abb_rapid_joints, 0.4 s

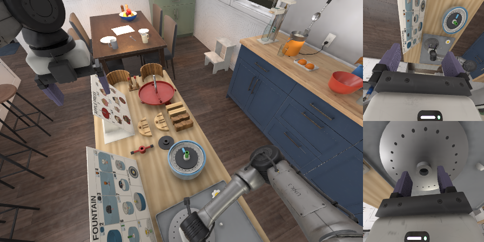R joints 56 28 -115 118 -139 73 -75, 260 -87 914, 0 0 -100, 0 -100 0, 58. L joints 118 17 -101 70 116 -97 52, 588 78 1459, 0 0 -100, 0 -100 0, 94. Torso joints 633. Base. Camera 231 -29 1697, 59 -24 -77, -38 -92 0
T_ROB_R: MoveAbsJ [55.7,28.2,-115.4,117.6,-138.8,72.8,-75.4], vmax, fine, tool0;
T_ROB_R: g_MoveTo 57.8;
T_ROB_L: MoveAbsJ [117.8,16.8,-100.6,69.6,115.6,-97.3,52.0], vmax, fine, tool0;
T_ROB_L: g_MoveTo 94.0;
Set_torso [633.1];
Set_base [0.0,0.0,0.0];

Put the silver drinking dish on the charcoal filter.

T_ROB_R: MoveAbsJ [55.2,28.0,-115.7,117.1,-139.2,72.5,-75.4], vmax, fine, tool0;
Set_base [-0.2,0.0,0.0];
